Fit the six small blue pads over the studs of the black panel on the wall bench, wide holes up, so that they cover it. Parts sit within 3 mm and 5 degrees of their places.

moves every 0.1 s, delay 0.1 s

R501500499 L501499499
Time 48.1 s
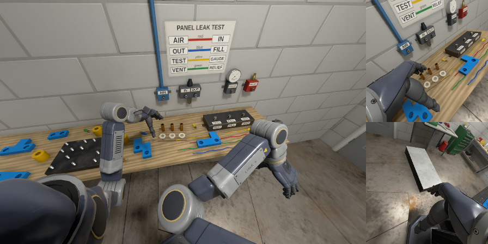C542 R584615303498599516580511441096t515488623i521606624m504606625r487607622l472604602e501589271 L469608365534594504482511402096t515512623i521394624m504394625r487393622l472396602e435625293 E517542

hold
R502498499 L501499498
R505496500501500499500
R507494502502500498500e506505504
R510492503503499497500e509508505
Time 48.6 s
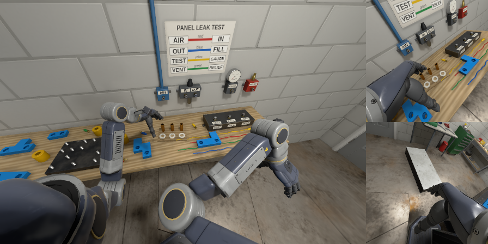C542 R586614304500599517580510441096t515488623i521606624m504606625r487607622l472604602e503590272 L469608365534594504482511402096t515512623i521394624m504394625r487393622l472396602e435625293 E517542

R512490504503499497500e510507507
R514487505503499496500e512507509
R516485506503498495500e514509509
R518483506503498494500e517511510
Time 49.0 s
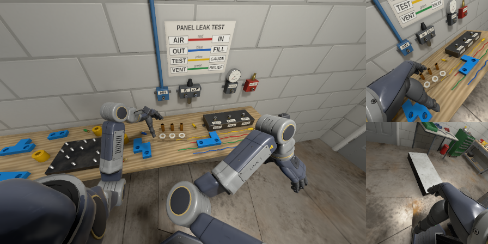C542 R591609307504598520581508443096t515488623i521606624m504606625r487607622l472604602e506592274 L469608365534594504482511402096t515512623i521394624m504394625r487393622l472396602e435625293 E517542

R520481507503497493500e520512510
R521480506503497492500e522513510
R521478506503496491500e524514509
R520477506501496491500e527516509
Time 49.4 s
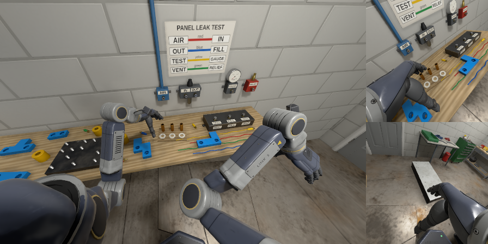C542 R600601310514596525584501446096t515488623i521606624m504606625r487607622l472604602e514597279 L469608365534594504482511402096t515512623i521394624m504394625r487393622l472396602e435625293 E517542

R520477506500495490500e529516508
R519478505499494489500e530517506
R518479505498493488500e532517503
R517480505496493488500e534517501
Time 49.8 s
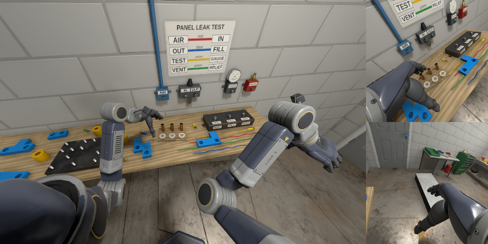C542 R608590313527593525588487454096t515488623i521606624m504606625r487607622l472604602e526604282 L469608365534594504482511402096t515512623i521394624m504394625r487393622l472396602e435625293 E517542

R515483505494493488500e536517499
R513487504491492488500e537518496
R511491504489491488500e537518493
R509496505487491489500e536517490
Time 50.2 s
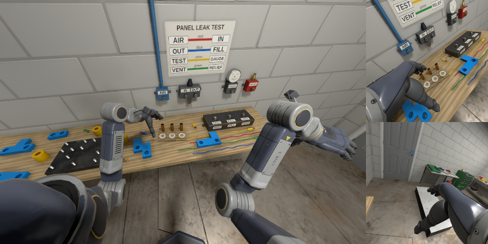C542 R615584316541589518588466467096t515488623i521606624m504606625r487607622l472604602e542612282 L469609365534594504482511402096t515512623i521394624m504394625r487393622l472396602e435625292 E517542

R508501505485491490500e536516487
R507507504483491491500e535516484
R505514503481490492500e533516481
R505520503480490493500e531515478
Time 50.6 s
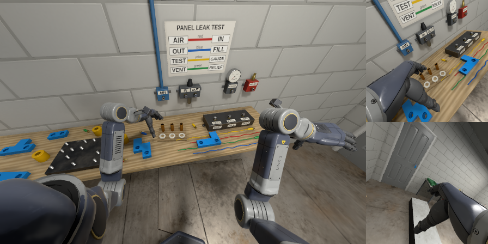C542 R619586318554584501584446494096t515488623i521606624m504606625r487607622l472604602e561621274 L469608365534594504482511402096t515512623i521394624m504394625r487393622l472396602e435625293 E517542

R506524503480489495500e530513476
R509526504481488496500e529510475
R512526506484486498500e528508474
R514523508489484499500e527506475
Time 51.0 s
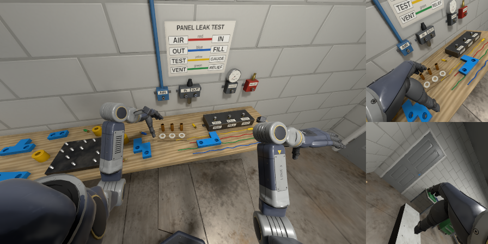C542 R623598320560579488579444526096t515488623i521606624m504606625r487607622l472604602e574626263 L469608365534594504482511402096t515512623i521394624m504394625r487393622l472396602e435625292 E517542

R514517511495483501500e526504477
R514512514500482502500e525501478
R512509514503482503500e524500478
R509508513505482504500e522499477
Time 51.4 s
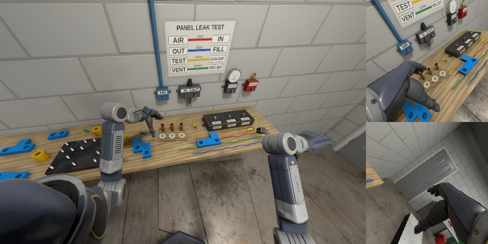C542 R628604326561579499571446545096t515488623i521606624m504606625r487607622l472604602e582626255 L469608365534594504482511402096t515512623i521394624m504394625r487393622l472396602e435625293 E517542

R505507511506482505500e520499476
R501507509506483506500e517499475
R498508507506484507500e515498474
R495508504507484508500e513498473
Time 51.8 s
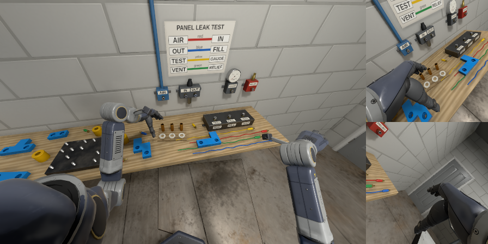C542 R629607332552583520561448559096t515488623i521606624m504606625r487607622l472604602e591626245 L469608365534594504482511402096t515512623i521394624m504394625r487393622l472396602e434625293 E517542

R493508501507486508500e510499473
R491508499506487508500e509498475
R491506496505488508500e508497476
R494505492504490507500e508496476
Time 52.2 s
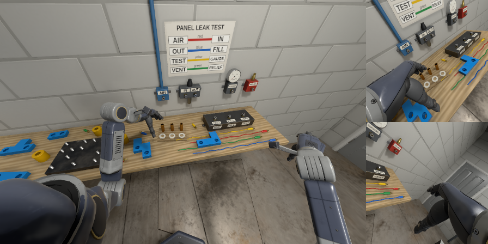C542 R626611333536586537554449566096t515488623i521606624m504606625r487607622l472604602e595625233 L469608365534594504482511402096t515512623i521394624m504394625r487393622l472396602e434625293 E517542

R496504489502492506500e508494477
R499504486500493505500e509493478
R502505484498495503500e509492479
R504506482496496501500e509490479
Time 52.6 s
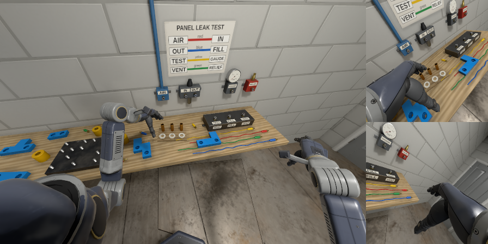C542 R624613329524587542550451572096t515488623i521606624m504606625r487607622l472604602e599623222 L469608365534594504482511402096t515512623i521394624m504394625r487393622l472396602e434625293 E517542

R505506481494496500500e509489480
R506507480494497499500e508490481
R506507480494497499500e507490482
R506506480493498499500e507490484
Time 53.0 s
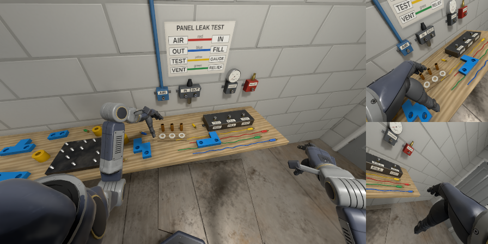C542 R626617321522590536546457578096t515488623i521606624m504606625r487607622l472604602e602619213 L469608365534594504482511402096t515512623i521394624m504394625r487393622l472396602e434625293 E517542

R506506481493498499500e506490486
R504506484494499499500e504492488
R504505486495499499500e503493490
R502504489496499500500e502495492
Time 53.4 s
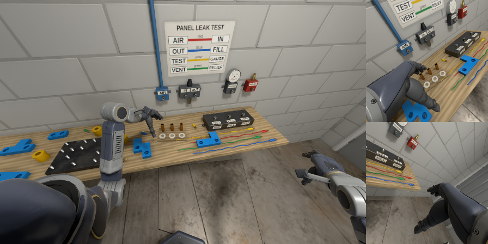C542 R629620313523593528544464583096t515488623i521606624m504606625r487607622l472604602e604616206 L469608365534594504482511402096t515512623i521394624m504394625r487393622l472396602e434625293 E517542

R501502492e502496495
R500501495499500500500e502498498
R500500498e501499500
Re501500501
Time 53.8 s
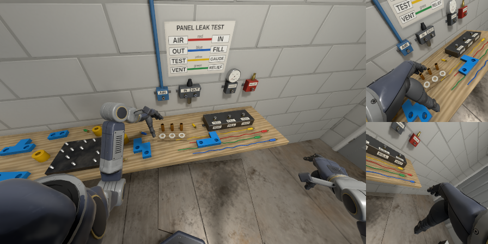C542 R629621310523594525543467584096t515488623i521606624m504606625r487607622l472604602e604614203 L469608365534594504482511402096t515512623i521394624m504394625r487393622l472396602e434625293 E517542

hold
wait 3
R499499499
R499498498
hold
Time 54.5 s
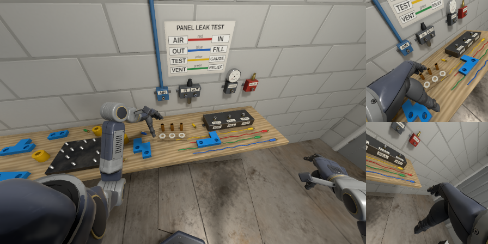C542 R629621310523594525543467584096t515488623i521606624m504606625r487607622l472604602e604614203 L469608365534594504482511402096t515512623i521394624m504394625r487393622l472396602e434625293 E517542

hold
R499500499
B503499503
B510496511
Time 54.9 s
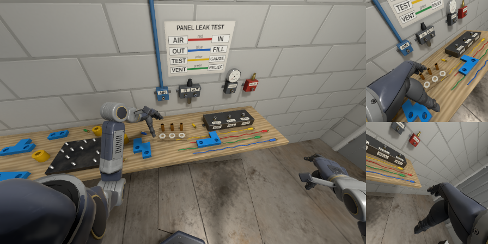C542 R629621310523594525543467584096t515488623i521606624m504606625r487607622l472604602e604614203 L469608365534594504482511402096t515512623i521394624m504394625r487393622l472396602e434625293 E517542

B520492522
B530488532
B539485540
B546483548
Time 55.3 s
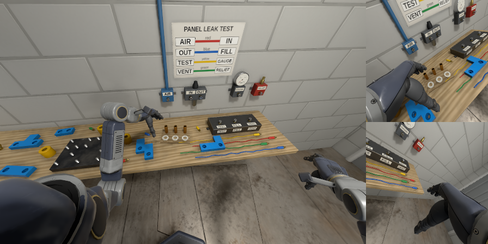C542 R630620311523594526543466584096t515488623i521606624m504606625r487607622l472604602e603614201 L470608366534594504482511402096t515512623i521394624m504394625r487393622l472396602e435625294 E517542

B551481554
B557481560
B563478566
B561476557
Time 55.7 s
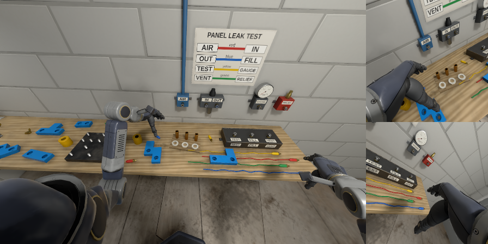C540 R634618316524593528542464583096t515488623i521606624m504606625r487607622l472604602e611615209 L474606371536593506483513402096t515512623i521394624m504394625r487393622l472396602e444626304 E517542

B554478552
B548483551
B540488546
B531492538
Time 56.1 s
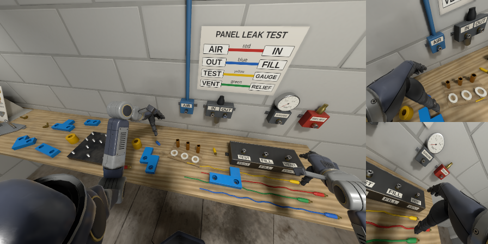C541 R629623316522594524543468585096t515488623i521606624m504606625r487607622l472604602e603614207 L469610371533594503482509402096t515512623i521394624m504394625r487393622l472396602e433625297 E517542

B522493528
B514495517
hold
hold
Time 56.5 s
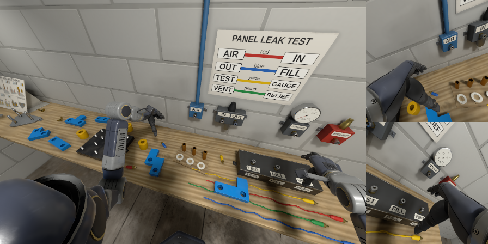C541 R631621316523594526543467584096t515488623i521606624m504606625r487607622l472604602e608615213 L471609372534594504482511402096t515512623i521394624m504394625r487393622l472396602e437625301 E517542

hold
hold
hold
hold
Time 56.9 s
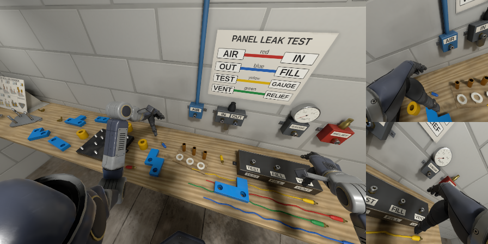C541 R631621316523594526543466584096t515488623i521606624m504606625r487607622l472604602e609615215 L471609372534594504483511402096t515512623i521394624m504394625r487393622l472396602e438625302 E517542

hold
hold
hold
hold
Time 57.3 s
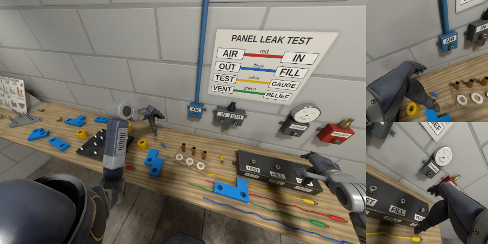C541 R631621316523594526543467584096t515488623i521606624m504606625r487607622l472604602e608615214 L471609372534594504482511402096t515512623i521394624m504394625r487393622l472396602e437625302 E517542

R499501502 L500502502500500500500
Lr500502500
R501502503 Li501500500m501500500r500520501l501508504
Li502500500r501552487l503537506
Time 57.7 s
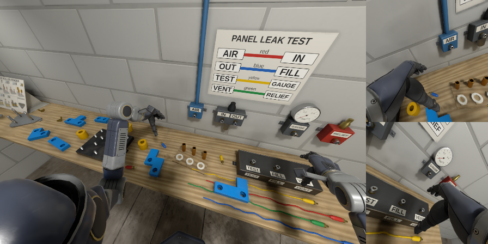C541 R631621317523594526543467584096t515488623i521606624m504606625r487607622l472604602e609615214 L471609372534594504482511402096t515512623i521394624m504394625r487395622l472396602e437625302 E517542

Li502500500m502500500r502562458l507561486
Lr502543447l506554460
Lr502515460l505527455
Lr501502486l501504473
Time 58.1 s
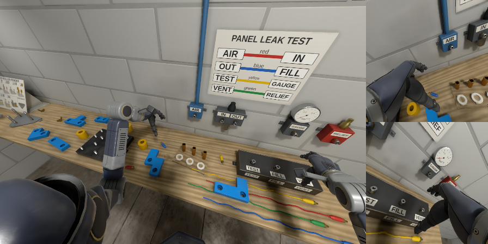C541 R631621317523594526543467584096t515488623i521606624m504606625r487607622l472604602e609615214 L471609372534594504482511402096t515512623i523394624m506394625r489460576l479461579e437625302 E517542

Lr500500498l500500491
R503501501 L503502500t500496501i501507501m500504500r500500497l500500495
R516501492496504502500 L516507492501500502500t500488501i501515501m500512500
R529502481493508505500 L530511484503501504500t500489501i500514501m500512500
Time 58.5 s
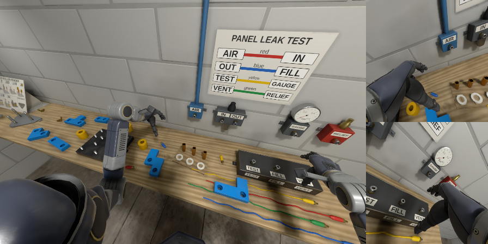C541 R632621316523594525544467584096t515488623i521606624m504606625r487607622l472604602e609615214 L473609371533594505483511402096t515510624i524399625m506396625r490460568l479461561e437626302 E517542

R536502475493509507500 L539513478506501505500t500487500i500505500m500512500
R539502473495509506500e498488473 L542515475508501506500t500495500i500504500m500505500
R539502471498510503500e492493471 L543516474509501506500t500495500m500505500
R537501471500510500500e485500470 L542516474509501504500t500494500i500504500r500499499l500500499
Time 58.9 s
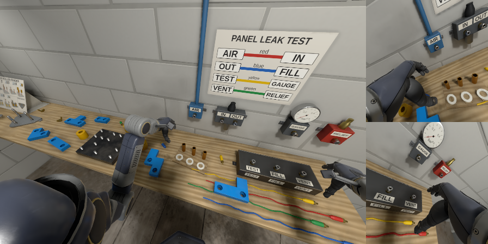C541 R647622304517598514557479579096t515488623i521606624m504606625r487607622l472604602e612609211 L489615361525596514480519404072t515497624i524410626m506409625r490460566l479461560e444632293 E517542

R534501473502510497500e476510474 L541516475509500503500t500498500i500501500r500499500l501500500
R531501475504509494500e467522482 L542516475507500502500
R528502478504508492500e463530491 L542516475504501501500
R524502482503507493500e465528497 L542517476503501500500
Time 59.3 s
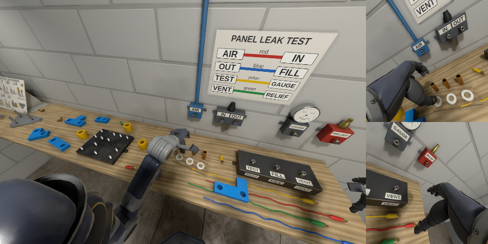C541 R662622291525596515566472569096t515488623i521606624m504606625r487607622l472604602e606612206 L508621349521594525478530407067t515494624i524412626m506411625r490459566l479461560e450637280 E517542

R514501490501504496500e475517496 L542517476501501500500
L543517475
L543517475499501501500
R500502503 L543517475
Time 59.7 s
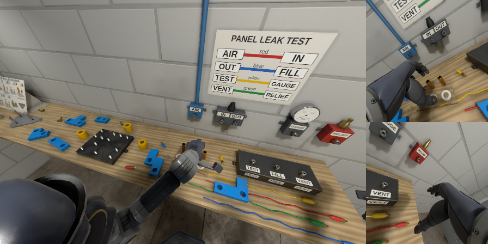C541 R667622287530594515568467566096t515488623i521606624m504606625r487607622l472604602e599619208 L528629336521594526477531408068t515494624i524412626m506411625r490459566l479461560e454637279 E517542

L542517475497501502500
L542517476494501503500
L542518476491501505500
L542519477490501507500
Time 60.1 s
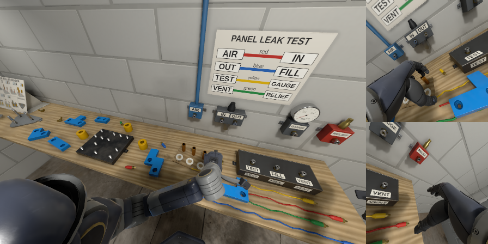C541 R667622287530594515568467566096t515488623i521606624m504606625r487607622l472604602e599619208 L544635326518596520476524406068t515494624i524412626m506411625r490459566l479461560e460634289 E517542

L540520479489501508500
L536522481489501508500e538485513
L529525485491502507500
L522527489494501506500
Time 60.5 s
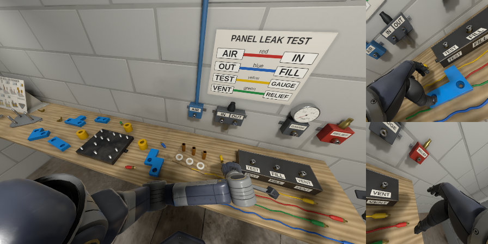C541 R667622287530594515568467566096t515488623i521606624m504606625r487607622l472604602e599619208 L560644315506600505473506404068t515494624i524412626m506411625r490459566l479461560e477627299 E517542

L515528493496501504500
L509526496498501502500
L503517499
hold
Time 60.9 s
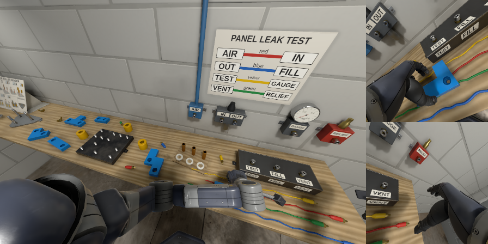C541 R667622287530594515568467566096t515488623i521606624m504606625r487607622l472604602e599619208 L566655311500600500471500404068t515494624i524412626m506411625r490459566l479461560e483625298 E517542

R500501502 L500502502500500500500
hold
L500503502
L499512501
L499522500500501501500
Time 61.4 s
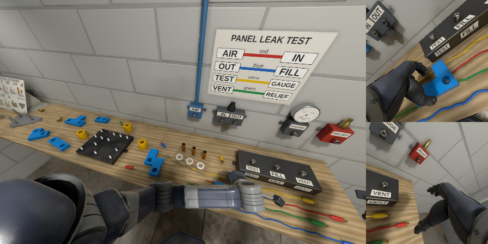C541 R667622287530594515568467566096t515488623i521606624m504606625r487607622l472604602e599619208 L566656312500600500472500404068t515494624i524412626m506411625r490459566l479461560e483625298 E517542

L499525501
L500522502500500500500
L500516501
L500510501
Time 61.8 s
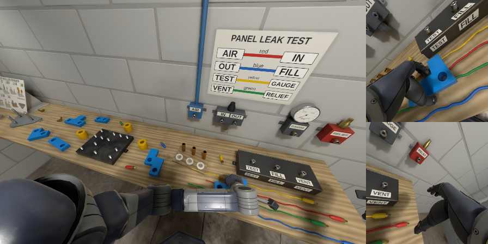C541 R667622287530594515568467566096t515488623i521606624m504606625r487607622l472604602e599619208 L565665311500600500471500404068t515494624i524412626m506411625r490459566l479461560e481627296 E517542

L500506501
hold
hold
Lt500496500i500504500m500504500
Lt500488500i500511500m500512500
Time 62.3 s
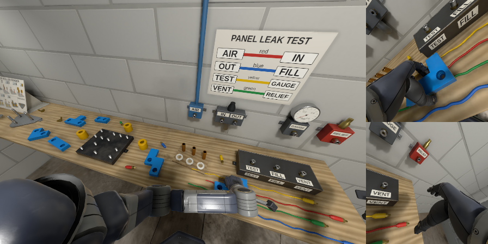C541 R667622287530594515568467566096t515488623i521606624m504606625r487607622l472604602e599619208 L565667311500600500471500404068t515494624i524412626m506411625r490459566l479461560e480628295 E517542

Li500511500m500512500
Lt500499500i500500499m500501500
Lt500492499i499503499m500502499r500500499l500500499
Lt501479497i499509499m500508498r500500497l500500498
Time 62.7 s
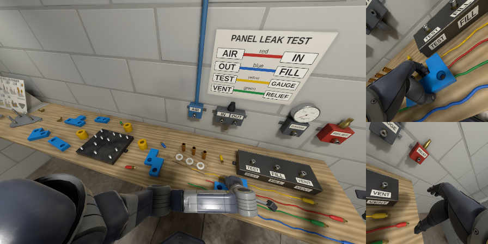C541 R667622287530594515568467566096t515488623i521606624m504606625r487607622l472604602e599619208 L565667311500600500471500404053t515487624i524419625m506420626r490459566l479461560e480628295 E517542

Lt502466492i499517498m500516496l500500497
Lt502469492m500516496r500500497
L501501502t503468491i499518497m500518495r500500497l501500497
L501498502r500500497
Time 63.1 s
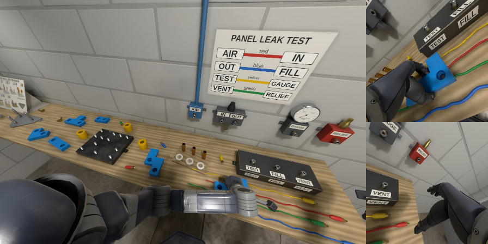C541 R667622287530594515568467566096t515488623i521606624m504606625r487607622l472604602e599619208 L565667311500600500471500404047t515483624i524421625m506421625r490460563l479461557e480628295 E517542

L500494502t503470492i498517497m499516496r500500497l501499498
L500487501t502472493i498515497m499515496r500500497l500500498
L501480501t502475494i498514498m499514497l500500498
L501472501t502477495i499513498m500513497r500499497l500500498e507494505
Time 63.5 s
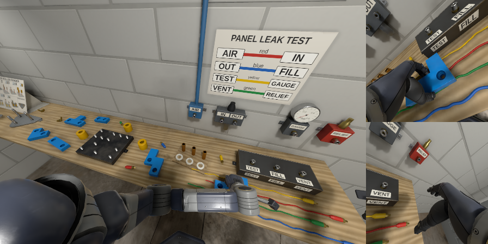C541 R667622287530594515568467566096t515488623i521606624m504606625r487607622l472604602e599619208 L565661311500600500471500404047t515483624i523421625m506421625r491460559l479461553e481627296 E517542

L500467502t502478496i499512499m500512498
L500467502t502479496m500511498l500499499
L500470501t501480496i499511499r499499499
L500472501m499510497l500499499
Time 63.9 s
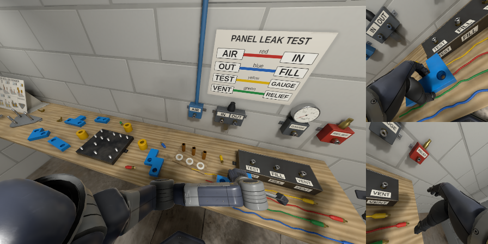C541 R667622287530594515568467566096t515488623i521606624m504606625r487607622l472604602e599619208 L565648311500600500471500404048t515484625i523422626m506421626r491459557l479460552e484624299 E517542

L501475501t501480496r499499499l500499499
L501481502r500499499
L500485502t501478496m500511497l500499499
L500492501t501477495i499512498l500499500
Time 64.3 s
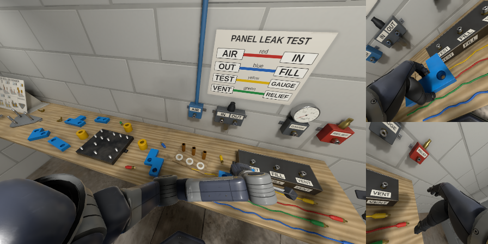C541 R667622287530594515568467566096t515488623i521606624m504606625r487607622l472604602e599619208 L565638311500600500471500404048t515484624i523421626m506421625r490458556l478459551e488621301 E517542

Lm500512497r500499500
hold
hold
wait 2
L500503503
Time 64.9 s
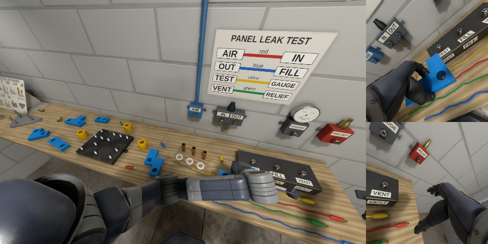C541 R667622287530594515568467566096t515488623i521606624m504606625r487607622l472604602e599619208 L565637311500600500471500404048t515484624i523422626m506422625r490457556l478458551e488620302 E517542

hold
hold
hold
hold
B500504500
